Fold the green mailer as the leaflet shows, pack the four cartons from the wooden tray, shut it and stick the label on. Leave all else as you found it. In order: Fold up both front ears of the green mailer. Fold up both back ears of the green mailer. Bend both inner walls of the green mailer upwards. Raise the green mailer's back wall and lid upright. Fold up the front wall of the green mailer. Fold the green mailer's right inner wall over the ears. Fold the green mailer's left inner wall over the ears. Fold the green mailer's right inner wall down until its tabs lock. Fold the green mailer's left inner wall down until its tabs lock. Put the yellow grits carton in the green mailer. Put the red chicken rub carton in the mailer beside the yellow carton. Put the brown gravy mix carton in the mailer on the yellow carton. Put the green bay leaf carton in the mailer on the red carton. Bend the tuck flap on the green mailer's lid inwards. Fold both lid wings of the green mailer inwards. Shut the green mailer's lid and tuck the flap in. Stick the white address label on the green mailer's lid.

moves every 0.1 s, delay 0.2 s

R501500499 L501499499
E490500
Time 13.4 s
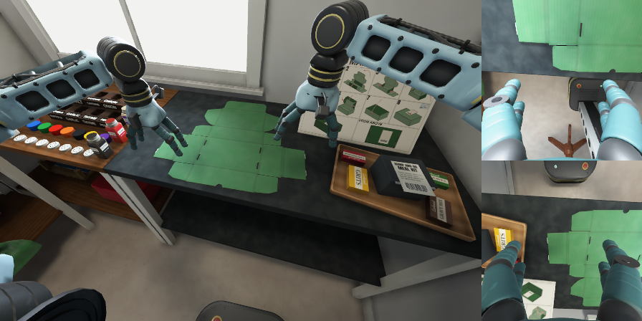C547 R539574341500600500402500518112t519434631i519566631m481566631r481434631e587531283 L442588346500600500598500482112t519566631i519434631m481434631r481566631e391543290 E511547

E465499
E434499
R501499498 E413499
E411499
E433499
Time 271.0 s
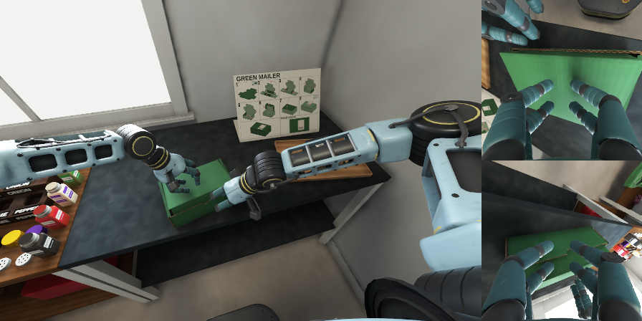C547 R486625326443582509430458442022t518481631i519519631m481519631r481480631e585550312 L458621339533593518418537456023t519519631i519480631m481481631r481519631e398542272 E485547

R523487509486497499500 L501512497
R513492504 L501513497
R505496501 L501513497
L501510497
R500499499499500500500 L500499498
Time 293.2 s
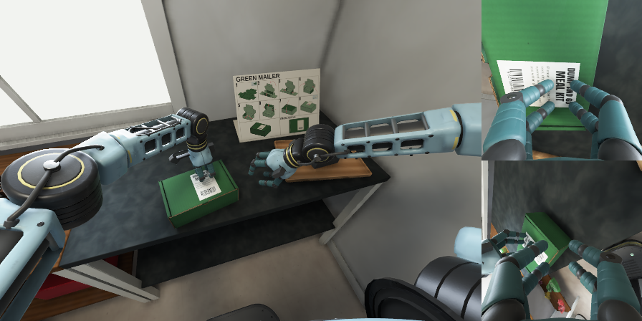C547 R515615344449582527573558463028t519473631i519518631m481518632r481473631e603535297 L466629356500600501453499588022t518519630i519481631m481481631r481519631e434556288 E485547

R500499498500500500500 L491489493
L485495489
L485508490
L490517494
L495517497
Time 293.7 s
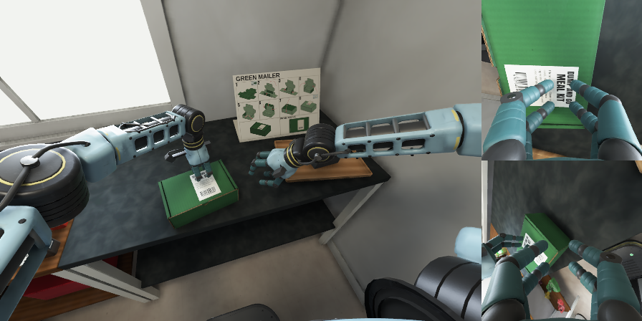C547 R515615343449582526573558463028t519473631i519518631m481518632r481473631e603535296 L463626353500600500453500588022t518519631i519481631m481481631r481519631e430553287 E485547

hold
L499504497e502499500
L499498498
L499493498
L500489496
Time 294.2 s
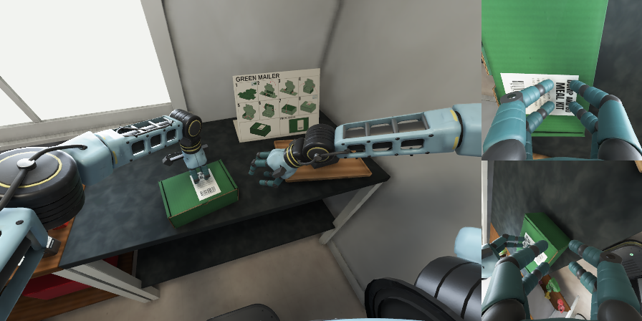C547 R515615344449582526573558463028t519473631i519518631m481518632r481473631e603535297 L461629353500600501453499588021t518519631i519481631m481481631r481519631e428554287 E485547

L505489485
L512493473
L517498464
L518502463
L513511472
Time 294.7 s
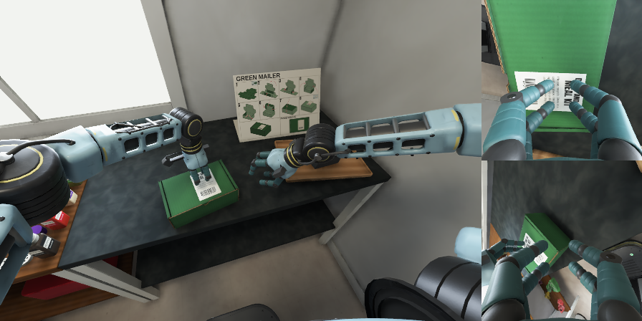C547 R515615343449582526573558463028t519473631i519518631m481518632r481473631e603535296 L464626348500600500453500588022t518519631i519481631m481481631r481519631e425550286 E485547

L507518484e500504500
L503517492
hold
L500504497
L500498498
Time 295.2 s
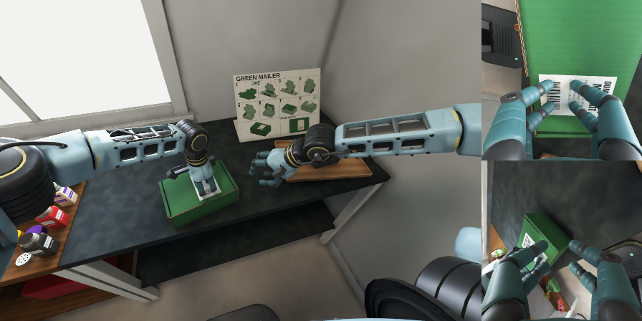C547 R515614343449582526573558463028t519473631i519518631m481518632r481473631e603535296 L468629341500600501453499588022t518520631i519481631m481481631r481520631e421548285 E485547

L500493498t500499500
L501489499r500498500
L507489502r500499500
L514495506
L514507506
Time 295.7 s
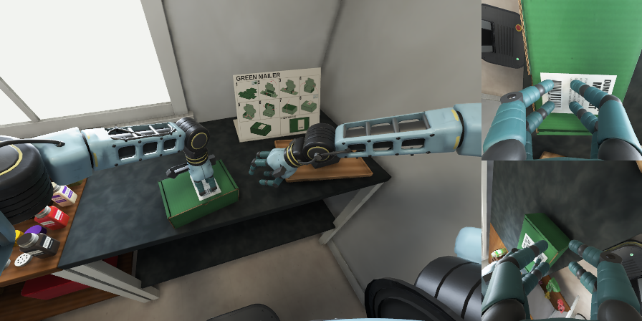C547 R515614343449582526573557463028t519473631i519518631m481518632r481473631e603535295 L469627340500600500453500588022t518519631i519481631m481481631r481519631e421547284 E485547

L509517504
L503517501
hold
L499502498
L499494498r500502501
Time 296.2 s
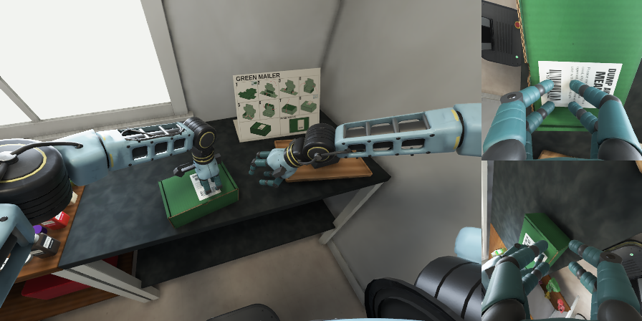C547 R515614343449582526573558463028t519473631i519518631m481518632r481473631e603535296 L472629343500600500453500588021t519518630i519481631m481481631r481518631e426550286 E485547

L499487498t500501501e498491499
L499482499
L499483498
hold
hold
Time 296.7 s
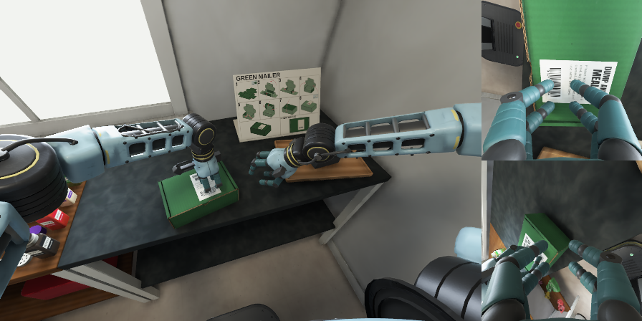C547 R515615343449582526573557463028t519473631i519518631m481518632r481473631e603535295 L473626342500600500453500588022t518520631i519481631m481481631r481519631e425548286 E485547

hold
hold
hold
hold
hold
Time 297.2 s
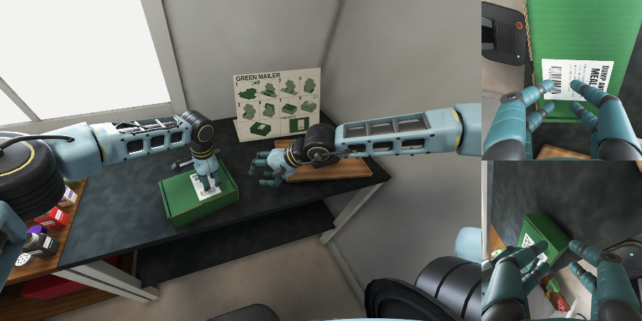C547 R515615343449582526573557463028t519473631i519518631m481518632r481473631e603535296 L473624342500600500453500588022t518520631i519481631m481481631r481519631e425547286 E485547

R499499497
R499498496
L499499498
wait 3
Rt500495500i500514500m500514499r500495500 L487491494t500507500i500492500m500492500r500508500
Rt500488500i500520500m500520499r500489500 L474482489t500518500i500481500m500481500r500519500
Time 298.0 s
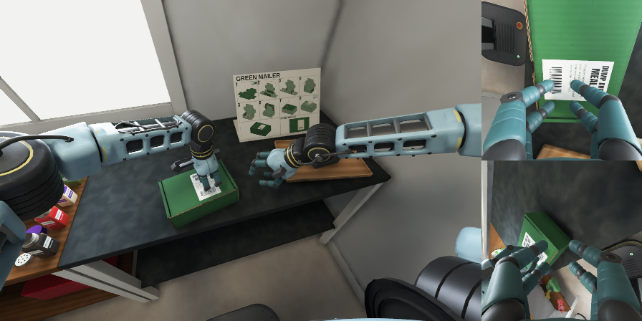C547 R515614343449582526573557463028t519473631i519518631m481518632r481473631e603535295 L472624342500600500453500588022t518520631i519481631m481481631r481519631e425547286 E485547

Ri500518500 L463475485
Rm500510500 L459473483e462481483
R499498499t500498500m500504500 L458474482e464480481
R500495499e501503500 L458476481
R500492499e504506498 L458478479
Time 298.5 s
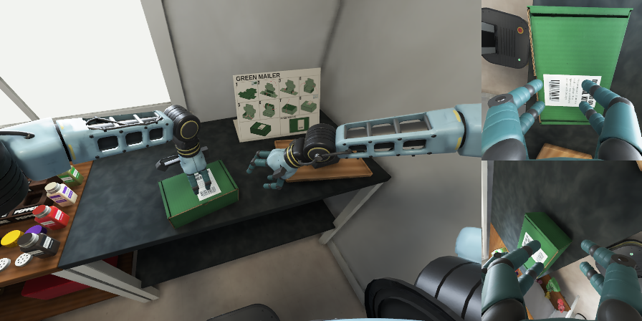C547 R515614343449582526573558463058t519462631i519536631m481537631r481464631e604535295 L463618339500600501453500588056t518536632i519464631m481464631r481536632e415542282 E485547

R500489498e504506497 L457481477m500499500
R500487498e503505497 L456483476
R499486499e504504497 L455484475
R499486499e504504497 L455484476
R500487499e502504498 L457485477
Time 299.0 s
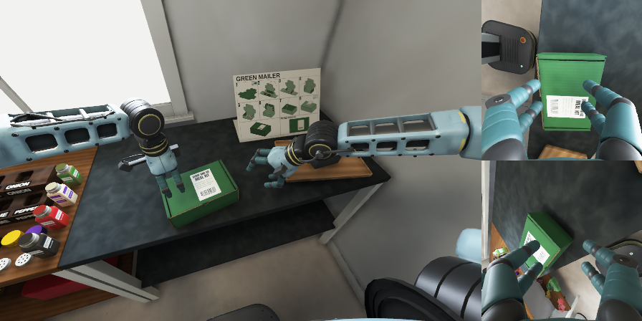C547 R515611343449582526573557463060t519462631i519538631m481538631r481462631e605537294 L447609331500600501453500588059t518537631i519462631m481462631r481538631e400536272 E485547

R500490499e502503498 L469489483
hold
hold
hold
hold
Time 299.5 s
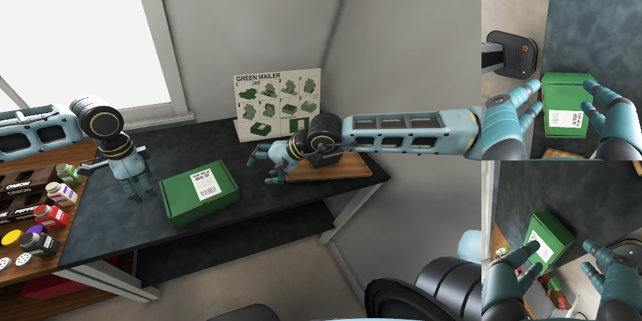C547 R515607343449582526573557463060t519462631i519538631m481538631r481462631e607538293 L432604324501600501453500588059t518537631i519462631m481462631r481538631e390534261 E485547

hold
hold
hold
hold
hold
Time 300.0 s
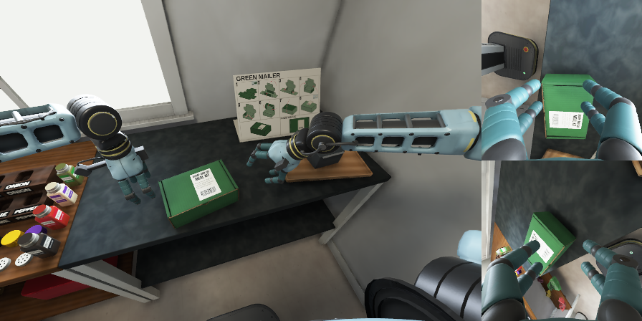C547 R515607343449582526573557463060t519462631i519538631m481538631r481462631e607538293 L432604323500600500453500588059t518537631i519462631m481462631r481538631e390533261 E485547

hold
hold
hold
hold
hold
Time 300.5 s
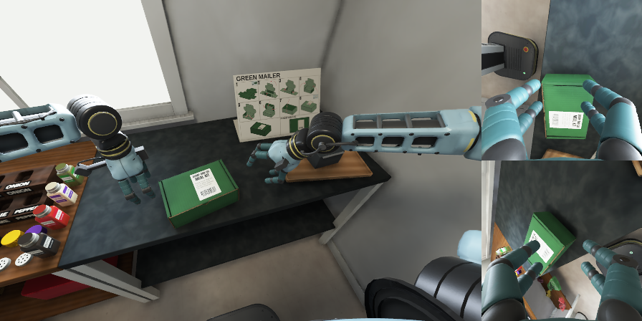C547 R515607343449582526573557463060t519462631i519538631m481538631r481462631e607538293 L432604323500600500453500588059t518537631i519462631m481462631r481538631e390533261 E485547

done
